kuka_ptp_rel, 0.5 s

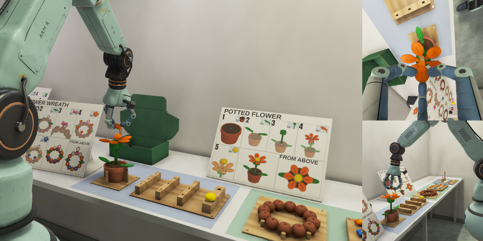R joints -13 22 101 9 41 -125, 502 149 209, 13 16 -98, -66 75 4, 27, tips 0 -22 132, 17 9 132, -21 12 132. Torso joints 281. Base. Camera -310 -501 457, 88 42 -21, 44 -90 3

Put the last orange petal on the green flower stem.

PTP_REL {A1 -1.43, A2 7.77, A3 -8.43, A4 7.38, A5 7.35, A6 -19.02}
GRIP(12.9)
